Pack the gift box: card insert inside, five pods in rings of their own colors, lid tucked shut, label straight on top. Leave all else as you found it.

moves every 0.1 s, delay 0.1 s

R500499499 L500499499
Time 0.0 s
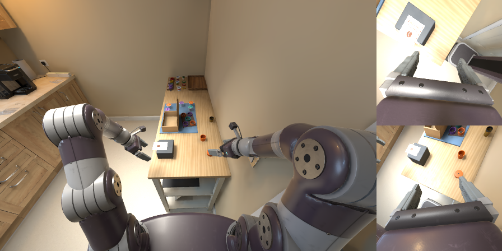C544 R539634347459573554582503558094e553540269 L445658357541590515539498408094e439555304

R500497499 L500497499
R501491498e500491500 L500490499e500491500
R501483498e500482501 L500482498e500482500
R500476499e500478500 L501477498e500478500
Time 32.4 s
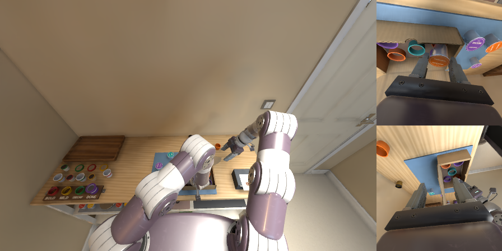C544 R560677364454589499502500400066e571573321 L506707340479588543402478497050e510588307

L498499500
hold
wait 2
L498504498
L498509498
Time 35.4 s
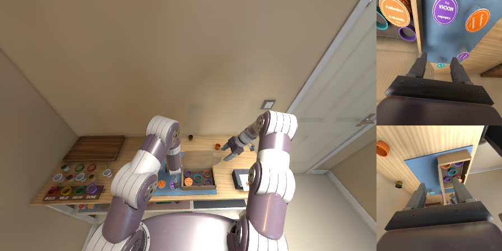C544 R560677364454589499502500400066e572573321 L478698354490589543401490498058e484578320

Re500501500 L455500519501500496500e453501516
L456501518501500495500
L459503517501500495500
L465505515500500496500
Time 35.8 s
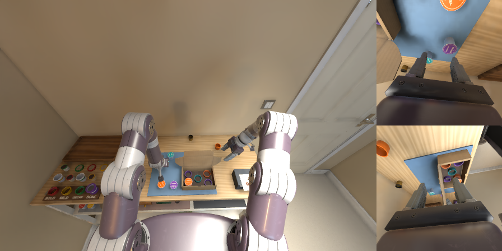C544 R560677364454589499502500400066e572574321 L461698361496590544400496498058e462578326

L478509509
L491512503
L498508501
L500502499
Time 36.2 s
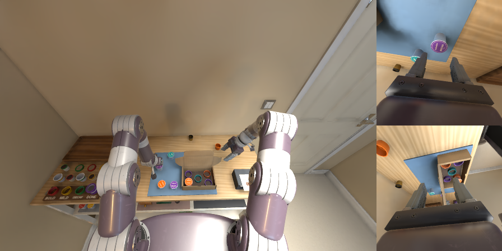C544 R560677364455589499502500400066e572573321 L451703366499590543400500498058e452582329

hold
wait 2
L500499499
hold
L501499499
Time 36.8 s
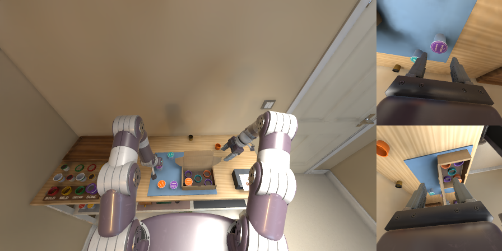C544 R560677364455589499502500400066e572573321 L450703366499590544400500498058e452583329

hold
hold
hold
L500507501501500500508
L500515503
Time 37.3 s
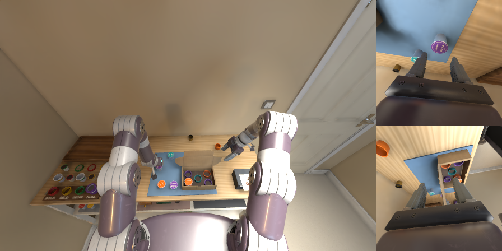C544 R560677364455589499502500400066e572573321 L451703366499590544400500498058e452583329

L500522505
L501525505500499499500
L500522503
L500515500
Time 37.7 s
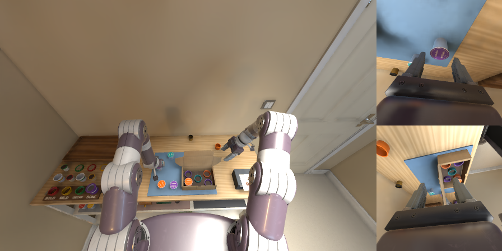C544 R560677364455589499502500400066e572573321 L451712368499590544400500497066e452592333

L500507499
hold
hold
hold
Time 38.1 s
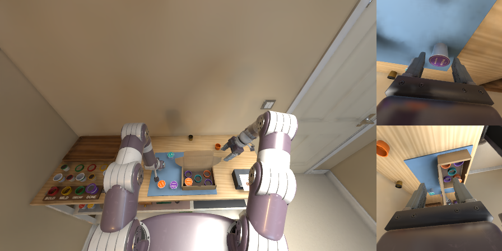C544 R560677364455589499502500400066e572573321 L451717369499590544400501497066e452596334

L499499499500500500497
L499499499500500500496
L500499499500500500497
hold
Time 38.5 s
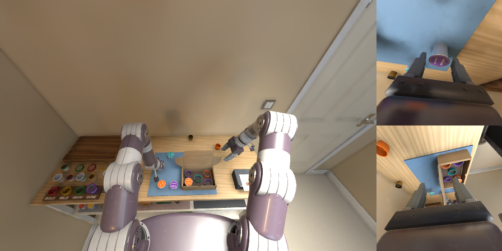C544 R560677364455589499502500400066e572573321 L451717369499590544400500497060e452596334

L500499499500500500497
hold
L499499499500500500497
hold
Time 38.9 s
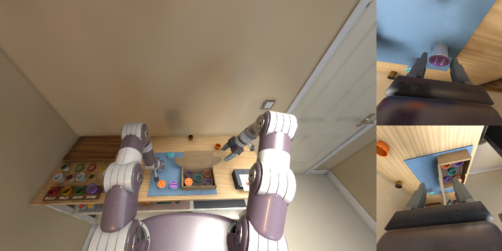C544 R560677364455589499502500400066e572573321 L451717369499590544400500497054e452596334

L500499499500500500497
hold
L500499499501500500497
hold
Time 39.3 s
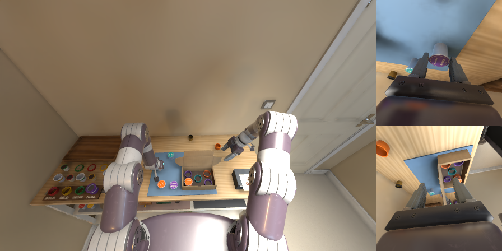C544 R560677364455589499502500400066e572573321 L451716369499590544400500497051e452596334

L499500499500500500497
hold
L500498499
L500491499500500500496
L500481499500500500509
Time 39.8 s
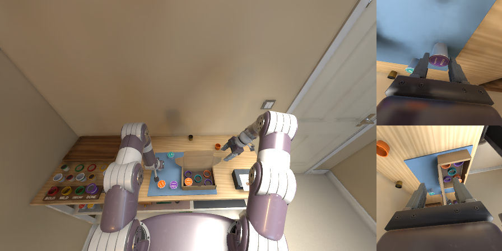C544 R560677364455589499502500400066e572573321 L451716369499590544400500497048e452596334

L500469499
L502459498
L512459492
L524466485
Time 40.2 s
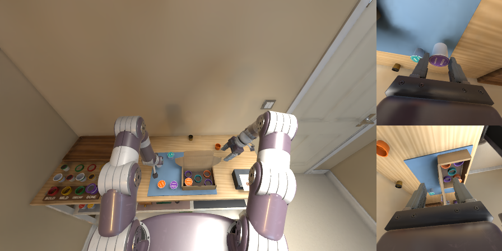C544 R560677364455589499502500400066e572573321 L452701368499590544400500497049e453584329

L534480479
L541493474500501499500
L543499473
L543500473
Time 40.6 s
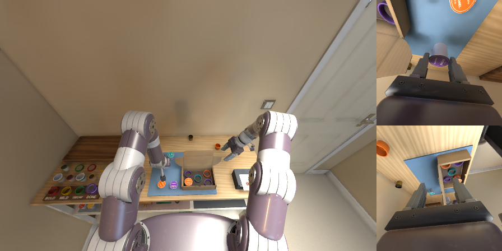C544 R560677364455589499502500400066e572574321 L468694359499590544400501497049e464574323

L544499474500500498500
L546500476500500497500
L547500480500500496500
L549500483500501496500
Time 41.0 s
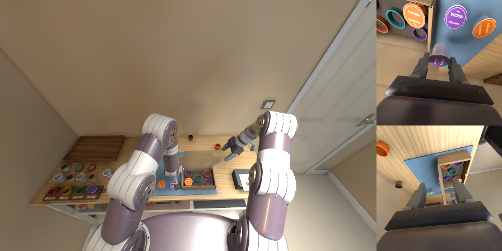C544 R560677364455589499502500400066e572574321 L487694349501589545400503497049e482574318

L551500486499501495500
L551499490499500494500
L551499493500500493500
L551500495500501492500
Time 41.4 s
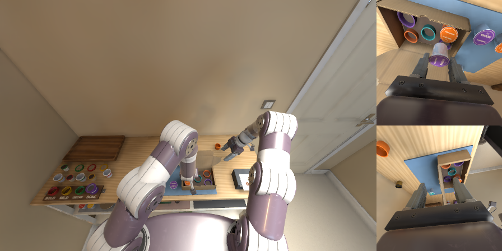C544 R560677364454589499502500400066e571574321 L510694344508589544401510497049e497574310

L551502496500501492500
L548505496500501493500
L535515497500501495500
L519524498500500497500
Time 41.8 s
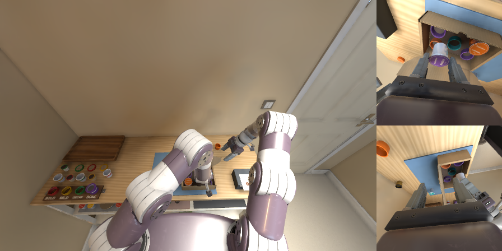C544 R560677364455589499502500400066e571574321 L531697342516588544402520498049e506578304

L507524499
L501519499
L499510499
hold
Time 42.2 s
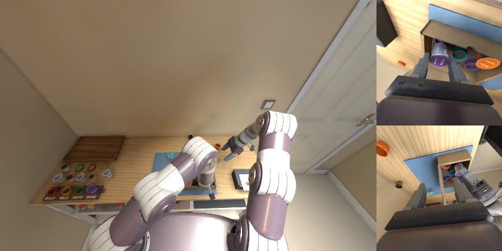C544 R560677364455589499502500400066e571574321 L534706342518588544402521497049e511588305

hold
hold
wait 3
L498499499
hold
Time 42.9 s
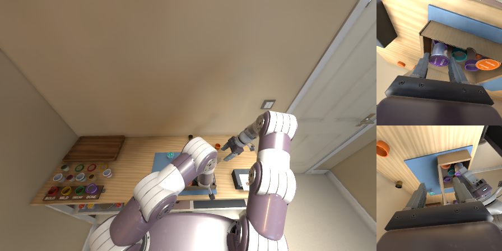C544 R560677364454589499502500400066e571574321 L534706342518588544402521498049e511588305

hold
hold
L501504497
L502508494
L501510495
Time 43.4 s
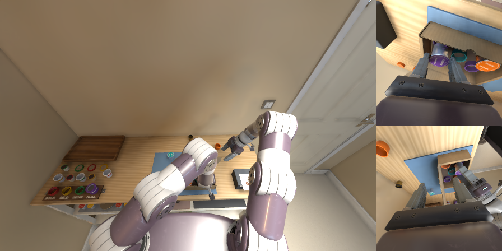C544 R560677364454589499502500400066e571574321 L534708341518588544402521497049e512589305

L500511497
L500510499
L499509499
L499505499
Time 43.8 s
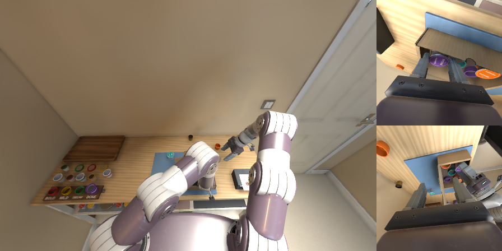C544 R560677364454589499502500400066e571574321 L535713340518588544402521497049e514594305

hold
hold
L499499499
L499499499500500500510
L499499499500500499509
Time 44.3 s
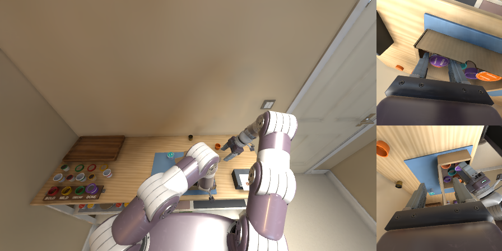C544 R560677364454589499502500400066e571574321 L535714340518588544402521498049e514595306

L499498499
L498490499
L497481498
L497468499
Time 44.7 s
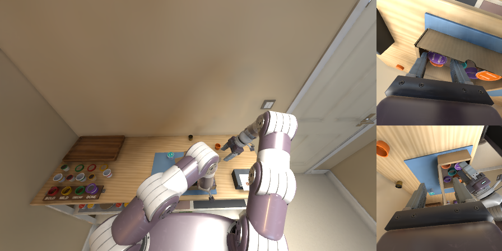C544 R560677364454589499502500400066e571574321 L534712340519588544402522498058e513594305

L493460500500503501500
L477469499501512503500
L461483497502520504500
L452494495503525505500
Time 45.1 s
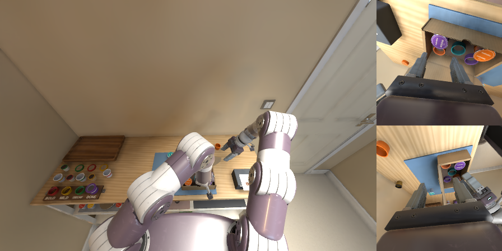C544 R560677364454589499502500400066e571574321 L530698340521588543402520506058e506580305

L449499494503528505500
L449500493503528505500
L450500492503528505500
L451501491502528506500
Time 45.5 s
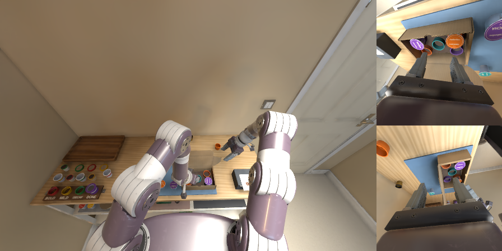C544 R560677364454589499502500400066e572574321 L509697338531588537411512545058e490577314

L451501491502527506500
L453503493503525505500
L458506494502522504500
L473511496501514503500
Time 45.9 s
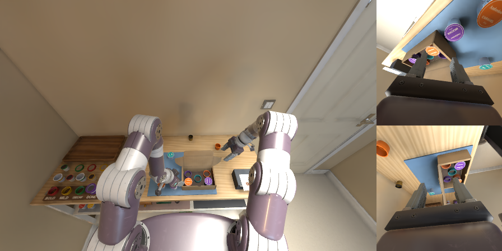C544 R560677364454589499502500400066e572574321 L487698335537589527437503577058e466578323

L488514497501506502500
L497509499500502501500
hold
hold
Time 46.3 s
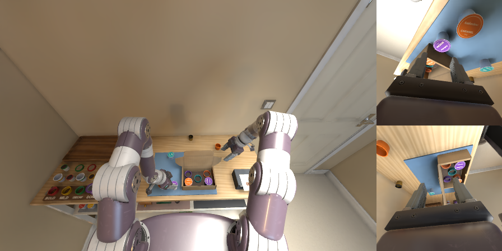C544 R560677364455589499502500400066e572574321 L480703333538590522448501586058e458582326

hold
L500507500501500500508
L501516502
L501523503
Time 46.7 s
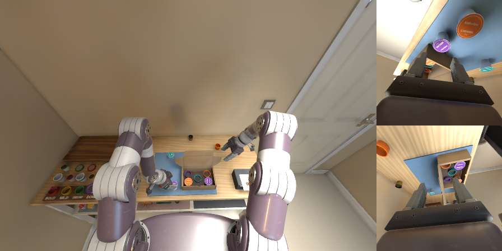C544 R560677364454589499502500400066e572574321 L480703334538590522448501586060e458583326

L501526502501499500500
L500522501
L499516499
L499508498
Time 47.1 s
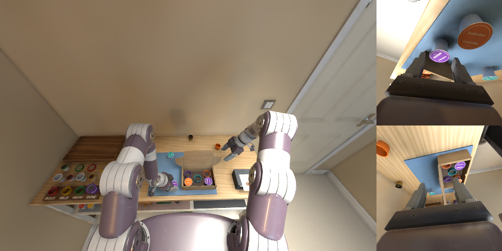C544 R560677364455589499502500400066e572574321 L481715335538590523448500585066e459594330

hold
hold
hold
hold
L500499499
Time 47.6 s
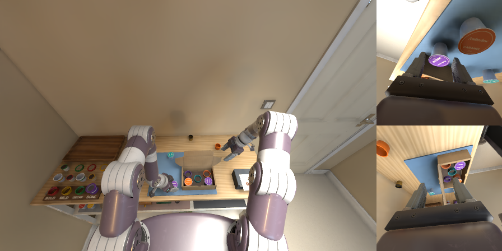C544 R560677364455589499502500400066e572574321 L481717335537590524447500585066e459597331

hold
L500499499
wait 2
L500499499500500500497
L500499499500500500496
hold
L500500499500500500497
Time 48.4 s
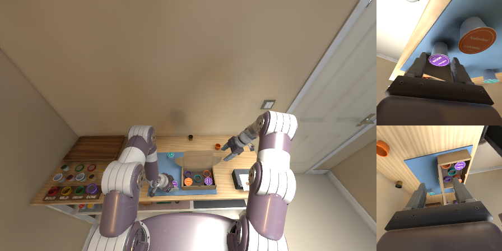C544 R560677364455589499502500400066e572574321 L481717335537590524447500585062e460597331

hold
L499499499500500500497
hold
L500499499500500500497
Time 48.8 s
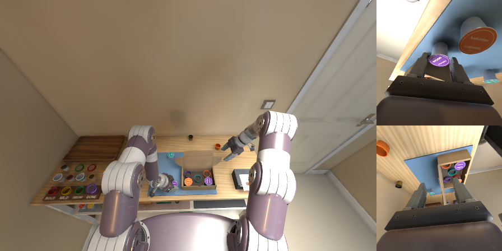C544 R560677364455589499502500400066e572574321 L481717335537590523447500585056e460597331

hold
L499500499500500500497
hold
L500499499500500500497
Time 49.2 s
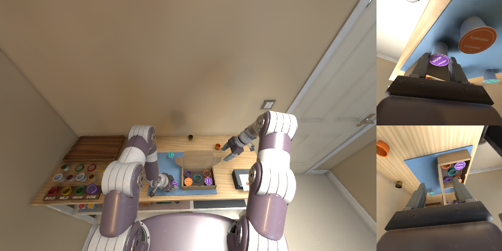C544 R560677364455589499502500400066e572574321 L481717335537590523447500585050e460597331

L500499499
hold
L499494499500500500496
L499486499500500500509
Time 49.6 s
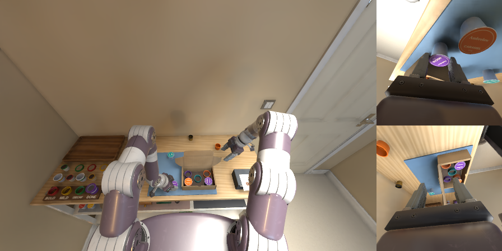C544 R560677364455589499502500400066e572574321 L481717335537590523447500585049e460597331

L500474499
L501463499500499500500
L505460503501494501500
L512465510502486503500
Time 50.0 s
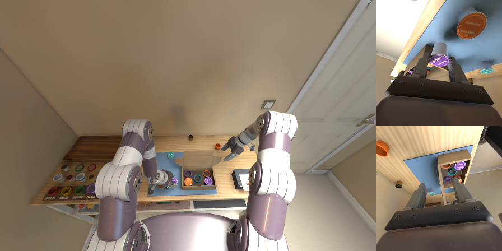C544 R560677364455589499502500400066e572574321 L481704336536590524446499584049e460585327

L517476513502481504500
Re500502501 L519487514502479504500e537487488
L518494514502479504500
L516497513502480504500
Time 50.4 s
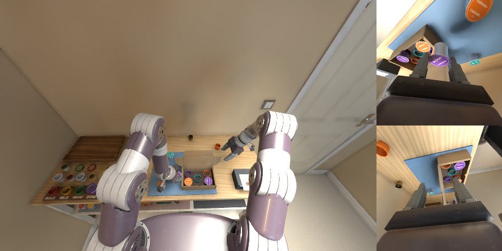C544 R560677364454589499502500400066e572574321 L489695342522591535424493565049e473574319

L515498511503481504500
L514499509503482503500
L513499509502484503500
L512499509502484503500
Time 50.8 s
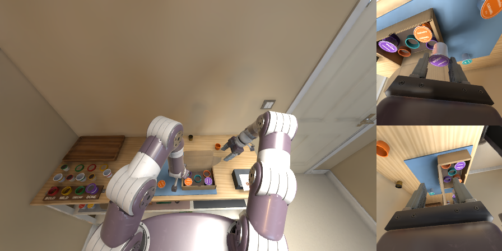C544 R560677364455589499502500400066e572574321 L496695347506590542410487541049e486574314

L511500508502485503500
L511500508502486503500
L510501507501486502500
L510502507502486502500
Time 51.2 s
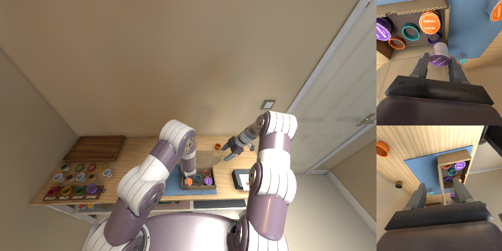C544 R560677364455589499502500400066e571574321 L501695351492589544404482520049e495576312

L510508506502487502500
L509519505501487502500
L507524504501490502500
L503522502
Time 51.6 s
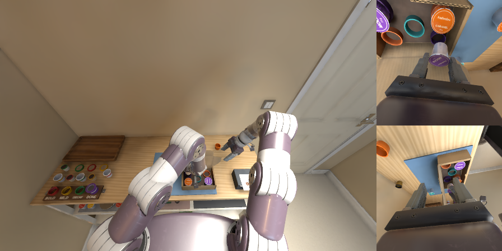C544 R560677364455589499502500400066e571574321 L506701354480588543402478500049e502583312

L499514500
hold
L498500498
hold
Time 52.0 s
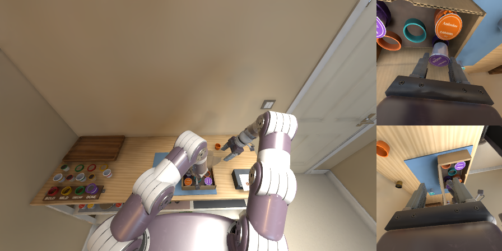C544 R560677364455589499502500400066e571574321 L506706354479588543402478498049e505590314

hold
L498503502
L496508505500499501500
L496511504
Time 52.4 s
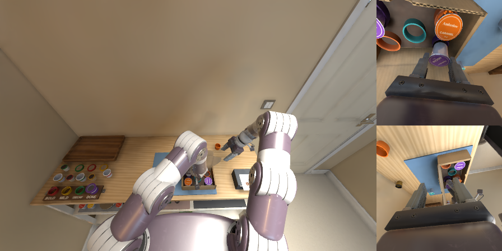C544 R560677364454589499502500400066e571574321 L506708355479588543403478498049e505590314

L497512502
L498511500501501500500
L498509499
L499505499
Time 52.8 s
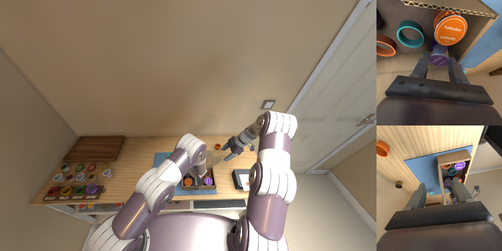C544 R560677364454589499502500400066e571574321 L505713356478587543403477498049e505596316

L499501499
hold
hold
L499499499500500500510
L499499498500500500509
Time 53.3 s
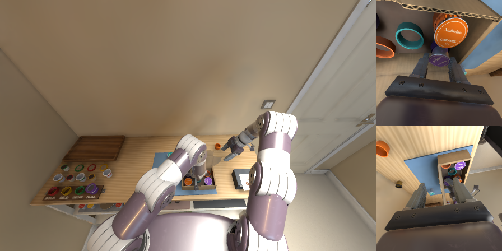C544 R560677364454589499502500400066e571574321 L505714356478587543403477498049e506597316

hold
L499499499
L499495499
L500487499
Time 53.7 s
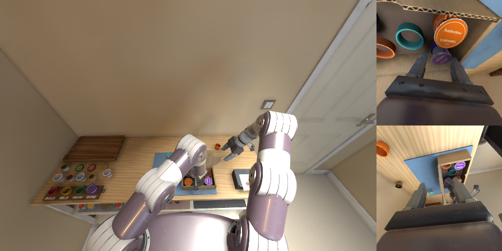C544 R560677364454589499502500400066e571574321 L505714356478587543403477498058e506597316

L501477496
L501466491
L493465486500499499500
L479474482500499497500
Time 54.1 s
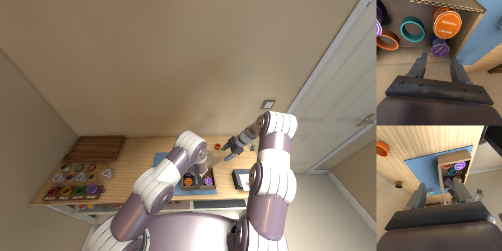C544 R560677364454589499502500400066e571574321 L506704354479587544403477498058e505588313

L464485482500500496500
L456495483500500495500
L453500483500499494500
L453501482500499494500
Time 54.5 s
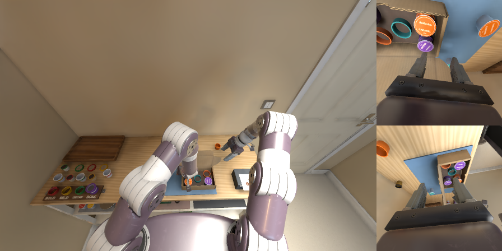C544 R560677364454589499502500400066e571574321 L493697348484588544401483498058e495578313

L455500483500500494500
L455500483500500493500e455500516
L456502483500500494500e452504517
L461504485500500495500e452508515
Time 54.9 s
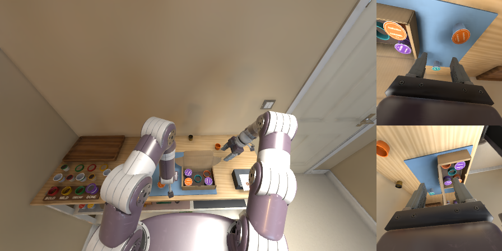C544 R560678364454589499502500400066e572574321 L472698341493590544400494497058e478577318

L471508489500500496500
L485512493500500498500
L495511497
L499505498500500500500
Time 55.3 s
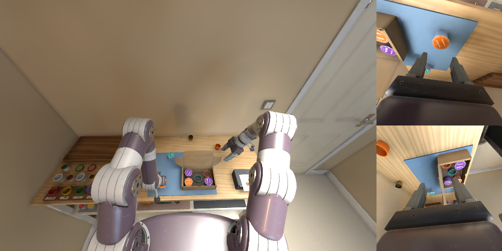C544 R560678364455589499502500400066e572574321 L461702336499590544400500498058e463582324

hold
hold
hold
L500507500500500500508
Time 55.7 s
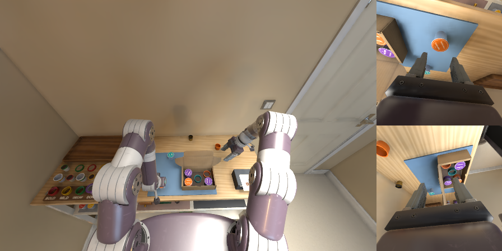C544 R560678364454589499502500400066e572574321 L460703336499590544400500498058e462584325

L500516501
L501523502501500500500
L501527502
L500523500
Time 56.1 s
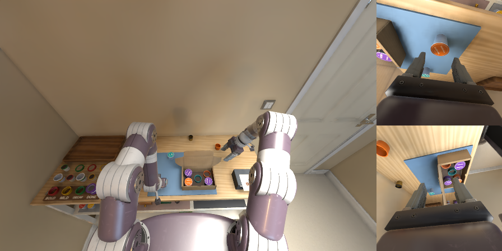C544 R560678364455589499502500400066e572574321 L460710337499590544400500498066e463591327

L499515498
L499507498
hold
hold
